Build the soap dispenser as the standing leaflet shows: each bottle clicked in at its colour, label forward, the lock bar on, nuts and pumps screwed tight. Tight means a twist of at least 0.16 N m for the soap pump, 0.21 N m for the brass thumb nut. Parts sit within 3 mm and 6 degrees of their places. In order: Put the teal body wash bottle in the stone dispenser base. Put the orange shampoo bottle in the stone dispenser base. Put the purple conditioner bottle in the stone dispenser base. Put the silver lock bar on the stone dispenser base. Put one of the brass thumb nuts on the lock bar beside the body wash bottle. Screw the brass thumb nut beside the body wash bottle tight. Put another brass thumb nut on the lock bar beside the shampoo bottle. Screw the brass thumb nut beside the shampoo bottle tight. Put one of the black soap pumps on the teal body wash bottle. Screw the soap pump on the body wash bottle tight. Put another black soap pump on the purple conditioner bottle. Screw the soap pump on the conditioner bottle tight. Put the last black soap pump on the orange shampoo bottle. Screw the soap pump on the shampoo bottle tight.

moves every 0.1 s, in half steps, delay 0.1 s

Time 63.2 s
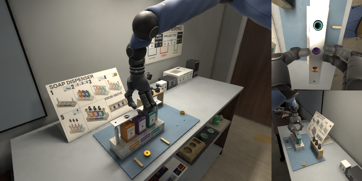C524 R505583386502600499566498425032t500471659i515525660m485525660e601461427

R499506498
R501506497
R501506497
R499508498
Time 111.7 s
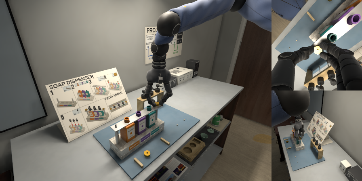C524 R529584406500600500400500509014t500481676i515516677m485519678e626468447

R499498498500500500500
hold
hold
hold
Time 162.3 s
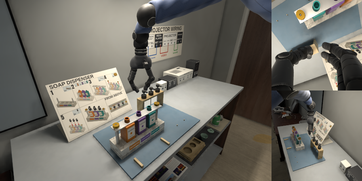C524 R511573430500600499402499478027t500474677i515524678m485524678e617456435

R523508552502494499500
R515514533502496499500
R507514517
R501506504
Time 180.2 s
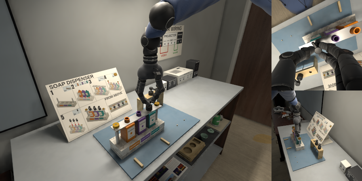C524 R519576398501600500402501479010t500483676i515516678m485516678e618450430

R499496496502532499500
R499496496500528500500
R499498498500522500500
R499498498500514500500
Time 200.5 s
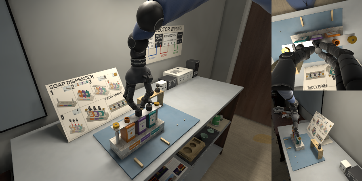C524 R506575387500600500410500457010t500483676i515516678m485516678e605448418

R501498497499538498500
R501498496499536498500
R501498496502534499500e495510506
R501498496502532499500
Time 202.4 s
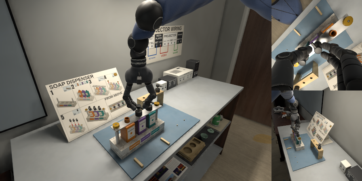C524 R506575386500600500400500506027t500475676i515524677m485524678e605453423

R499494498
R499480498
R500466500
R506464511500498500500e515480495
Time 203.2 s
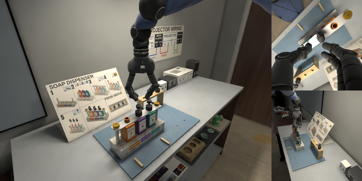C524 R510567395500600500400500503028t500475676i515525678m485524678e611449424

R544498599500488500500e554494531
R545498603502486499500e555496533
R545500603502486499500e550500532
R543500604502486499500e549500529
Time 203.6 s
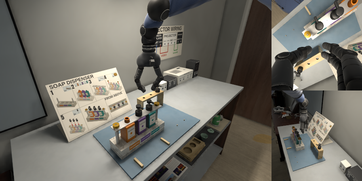C524 R520567417500600500400500493028t500475676i515525678m485524678e624447431

R544500606502486499500e546500525
R546500605502486499500e543502522
R545500603502486499500e540504521
R540502594502488499500e531506519
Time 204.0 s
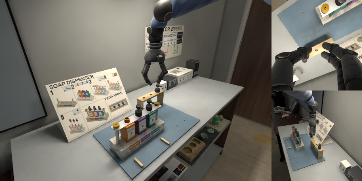C524 R530568441500600500402500482028t500475676i515525678m485524678e635447437

R535506583502490499500e524508517
R527518565502492499500e514514517
R521528546e505520517
R510532526502498499500e499520515
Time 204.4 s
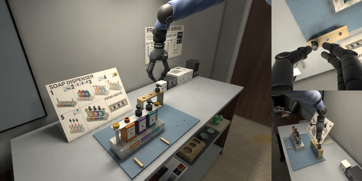C524 R538571458500600499403500475028t500475676i515525678m485524678e642448441

R505528509502498499500
R502514499
R499502498
hold
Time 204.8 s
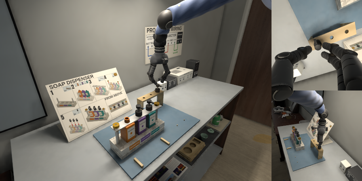C524 R539577461501600500403501474028t500475676i515525678m485524678e642451443

hold
R499506496
R499514496
R499518496
R499518498
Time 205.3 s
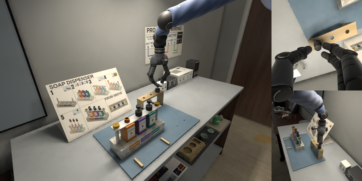C524 R539578461501600500403501474028t500475676i515525678m485524678e642452444

R501514496
R501510496
hold
R499500498
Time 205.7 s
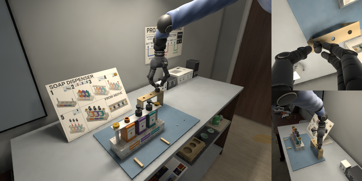C524 R539582461501600500403501474028t500475676i515525678m485524678e641454445

Rt500503500i500497500m500496500
Rt500504500m500495500
Ri500496500m500495500
Rt500504501i500496501m500495500
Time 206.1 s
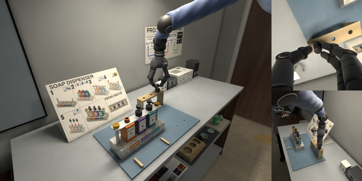C524 R539582461501600500403501474023t500477676i515523678m485522678e641454445

Rt500504501i500496501m500495500
Rt500504500i500496500m500495500
Ri500494500m500498500
Rt500500499i500494500m500500499
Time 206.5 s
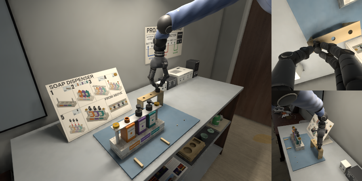C524 R539582461501600500403501474015t500481677i515519678m485517678e641454445

Rt500503499i500498499m500497499
Rt500508497i500497498m500494498
Rt500511496i500496497m500493498
Ri500495498
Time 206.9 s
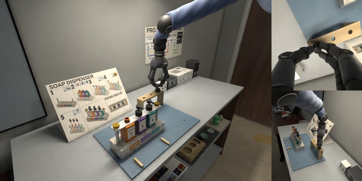C524 R539582461501600500403501474013t500481677i515517678m485516678e641454445

Rt500508497i500494498m500493498
hold
hold
R499480496
R499458496
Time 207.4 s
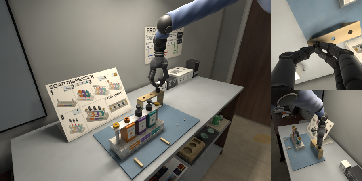C524 R539582461501600500403501474012t500482676i515517678m485516678e641454445

R499434496e509470481
R501416496e508460472
R499396496e510454465
R498384494e506452460
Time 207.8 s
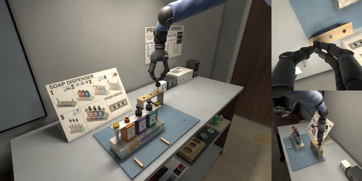C524 R539570461500600500403500474012t500482676i515517678m485516678e644448441

R493386483500502500500t500509497i500493497m500492497e501452456
R484396469500504500500t500510497i500492497m500491497e492458456
R473414448500506500500t500511496i500491497e480466458
R462432428499506498500e471474461
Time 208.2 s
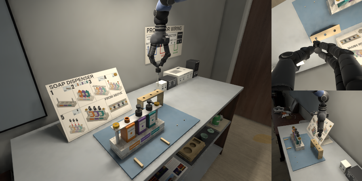C524 R537546458500600500403500476011t500482676i515517678m485516678e646436431

R454454408499506498500e461482464
R446472395500506500500e457490470
R444486390500506500500e454498475
R444494390498506501500t500509496i500493497m500492497e451504478
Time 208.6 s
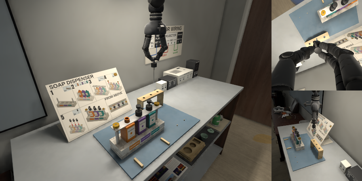C524 R527535440500600501402500480011t500483676i515517678m485516678e639431423

R444498390498506501500t500510496i500492497m500491497e448508476
R444498390499508503500t500511496e446508475
R444498390499508503500t500510497
R446498389498506501500t500508497i500493498m500492497
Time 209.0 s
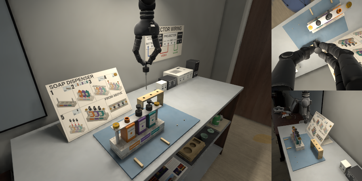C524 R515535416499600501401499486011t500483676i515517678m485516678e627431416

R446500389498506501500t500510496e438510463
R444504390499506503500t500509496e439510461
R449510399501506502500i500493497
R455518411t500510496i500492497m500491497
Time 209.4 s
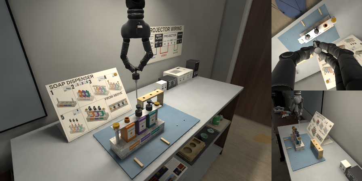C524 R502535392499600500400499490011t500483676i515517678m485516678e614432408

R465528429498504501500t500511496i500491497
R475534447
R486534469499502503500
R495530485t500507498i500494498m500493498e486518509
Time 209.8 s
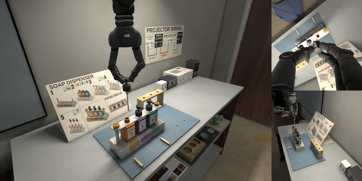C524 R494541377499600500400499494011t500483676i515517678m485515678e603437403

R500518494
R501504497
Rt500508497
hold
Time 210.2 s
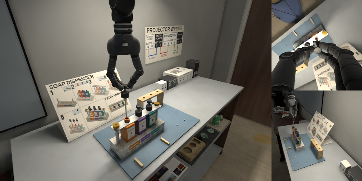C524 R493546375498600500400498494012t500482677i515517678m485515678e602439404

hold
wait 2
R502498499
hold
R501498497
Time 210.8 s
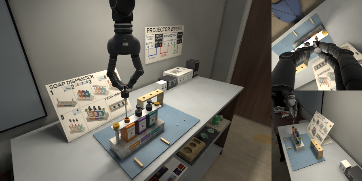C524 R493546375498600500400498494012t500482677i515517678m485515678e602439404

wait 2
R501504497504498499500
R501512497508496499500
R501524497506496500500
R499534498
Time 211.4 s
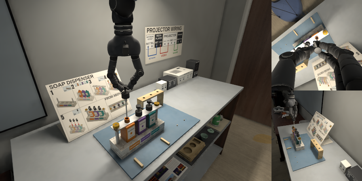C524 R493547375498600503400498493012t500482677i515517678m485515678e601439403

R499546498
R501554497e483528518
R501556497e485528517
R501550497m500493497e485528517
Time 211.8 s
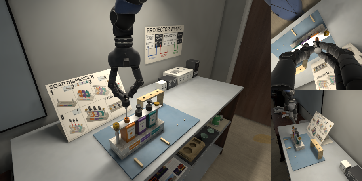C524 R493557375498600503400499492012t500482677i515517678m485515678e598444406

R501546497t500509497m500492497e485528517
R502540499e488526514
R502532499e489522512
R501522497
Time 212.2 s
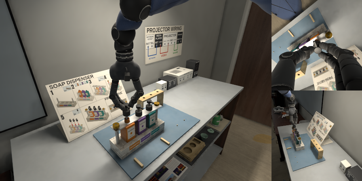C524 R493568375498600503400499492011t500482677i515517678m485515678e595449409

R501514497
R501510497
R499506498
R499506498
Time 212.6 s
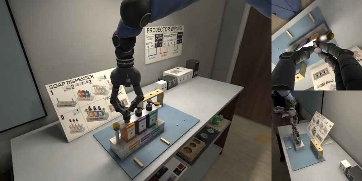C524 R493572375498600504400499492011t500482677i515517678m485515678e594451410

R501502497
R501498497
Rt500509496i500493497
Rt500510496
Rt500507497i500495498m500494497
Rt500502499i500498499m500498499
Rt500499500i500501500m500501500
Rt500498500i500502500m500502500
Rt500497500i500503500m500503500
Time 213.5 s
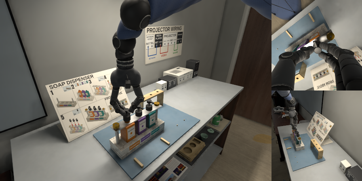C524 R493573375498600503400498492015t500481677i515518678m485517678e594452410

Rt500496500i500504500m500504500
Rt500489500i500513500m500514500
Ri500510500m500512500
Ri500507500m500508500
hold
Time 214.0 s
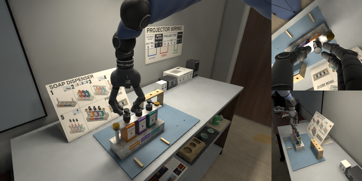C524 R493573375498600503400498492034t500471677i515528678m485527678e594452410

R501498496
R495498485499498498500
R488498470497496497500
R479498460495496497500
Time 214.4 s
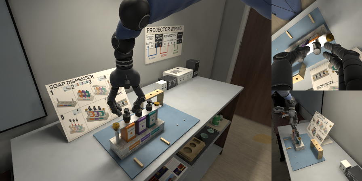C524 R492573373499600503400499491038t500469677i515530678m485530678e593452410

R470498459495494497500e469510470
R459500471497494499500
R453500484500494500500
R453498502500494500500
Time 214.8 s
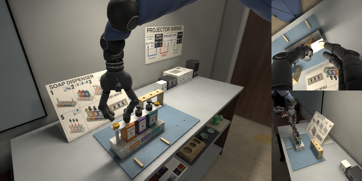C524 R485573367501600500401501486040t500468677i515530678m485530678e586454403

R458498520500492500500
R471498534501492502500t500502499
R486498542501494502500
R502498547501494502500e511498515
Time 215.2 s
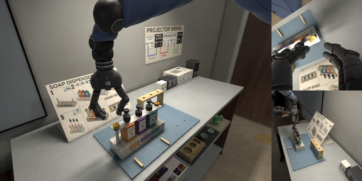C524 R477573372501600500402501481039t500469677i515530678m485530678e581456398

R518498545501492502500t500501500e520492523
R536496535501494502500e529490533
R547498521500494500500e534490535
R552498505500494500500t500498501e533488531
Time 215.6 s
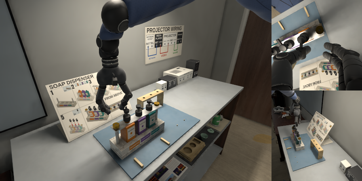C524 R481574380500600500403500477036t500471676i515530678m485530678e586454403

R551500488500492500500
R543500470500492500500t500497501
R532498456500494500500
R515498447499494498500t500497501
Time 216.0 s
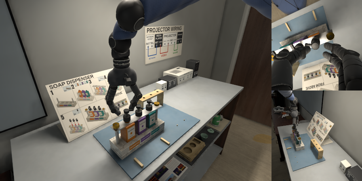C524 R491574377500600500404500471037t500470677i515530678m485530678e592451408

R498500446499494498500t500498500
R480500450500494500500e472502465
R466500460500494500500
R457498476500494500500
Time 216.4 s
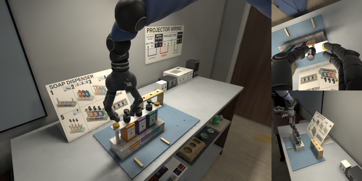C524 R489574367500600500406500467041t500466677i515530678m485530678e590451404

R449498493500494500500t500502500
R454498513500492500500t500503499
R462498527501492502500t500504499
R479498540501494502500
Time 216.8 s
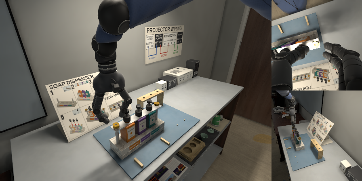C524 R479574367501600500408501462040t500467677i515530678m485530678e583453397

R494498546501494502500t500503500
R510498545501492502500e514496517
R525498540500492500500e522490524
R543498528500494500500t500499500e531488532
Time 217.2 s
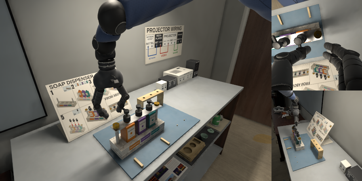C524 R478574376501600500410501457036t500472676i515530678m485530678e583454398

R551498515500494500500t500497500
R551498496500494500500
R548498479500494500500t500496501
R538500463500494500500
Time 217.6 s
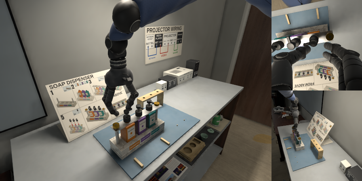C524 R489574378500600500412500453037t500470676i515530678m485530678e591450405

R527498452500492500500t500497501e502492493
R506500448499492498500e487494479
R489498447499494498500
R473500454500494500500
